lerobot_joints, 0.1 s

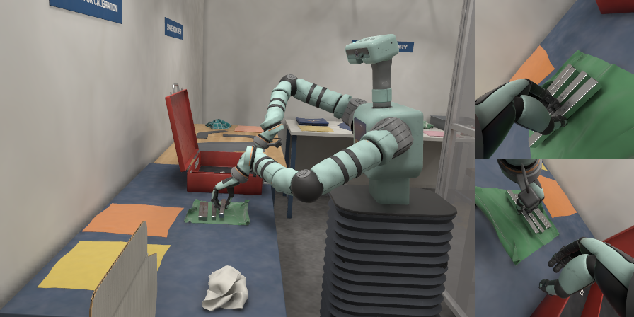R joints 111 48 -107 113 -134 60 -109, 487 -56 99, -8 -2 -100, 96 27 -8, 24, tips 13 21 104, 18 58 105, 3 58 105. L joints 61 38 -55 95 61 -96 96, 571 107 26, 0 0 -100, -100 -6 0, 9, tips 13 -29 104, 17 -50 105, 4 -51 105. Torso joints 251. Base. Camera 457 1514 528, 5 -97 -23, -100 -6 4
{"right_j1.pos": 111.4, "right_j2.pos": 48.4, "right_j3.pos": -107.4, "right_j4.pos": 113.4, "right_j5.pos": -133.5, "right_j6.pos": 59.7, "right_j7.pos": -108.6, "right_grip.pos": 30, "right_thumb_x.pos": 12.7, "right_thumb_y.pos": 20.9, "right_thumb_z.pos": 104.3, "right_index_x.pos": 17.8, "right_index_y.pos": 57.5, "right_index_z.pos": 105.2, "right_middle_x.pos": 3.5, "right_middle_y.pos": 57.5, "right_middle_z.pos": 105.2, "left_j1.pos": 61.2, "left_j2.pos": 37.7, "left_j3.pos": -54.9, "left_j4.pos": 95.3, "left_j5.pos": 60.5, "left_j6.pos": -96.0, "left_j7.pos": 95.7, "left_grip.pos": 11, "left_thumb_x.pos": 12.8, "left_thumb_y.pos": -29.3, "left_thumb_z.pos": 104.2, "left_index_x.pos": 17.3, "left_index_y.pos": -50.3, "left_index_z.pos": 104.7, "left_middle_x.pos": 4.2, "left_middle_y.pos": -51.0, "left_middle_z.pos": 105.3, "t1.pos": 250.6, "forward.pos": 0.0, "left.pos": 0.0, "turn_left.pos": 0.0}

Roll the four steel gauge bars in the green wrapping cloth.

{"right_j1.pos": 111.4, "right_j2.pos": 48.4, "right_j3.pos": -107.4, "right_j4.pos": 113.5, "right_j5.pos": -133.5, "right_j6.pos": 59.7, "right_j7.pos": -108.6, "right_grip.pos": 30, "right_thumb_x.pos": 12.9, "right_thumb_y.pos": 21.4, "right_thumb_z.pos": 104.3, "right_index_x.pos": 17.7, "right_index_y.pos": 57.2, "right_index_z.pos": 105.2, "right_middle_x.pos": 3.5, "right_middle_y.pos": 57.4, "right_middle_z.pos": 105.3, "left_j1.pos": 61.9, "left_j2.pos": 36.7, "left_j3.pos": -54.7, "left_j4.pos": 93.5, "left_j5.pos": 60.6, "left_j6.pos": -96.8, "left_j7.pos": 96.6, "left_grip.pos": 0, "left_thumb_x.pos": 17.6, "left_thumb_y.pos": -63.2, "left_thumb_z.pos": 85.5, "left_index_x.pos": 16.6, "left_index_y.pos": -29.0, "left_index_z.pos": 94.0, "left_middle_x.pos": 4.2, "left_middle_y.pos": -37.1, "left_middle_z.pos": 98.4, "t1.pos": 250.7, "forward.pos": -0.1, "left.pos": -0.1, "turn_left.pos": 0.0}
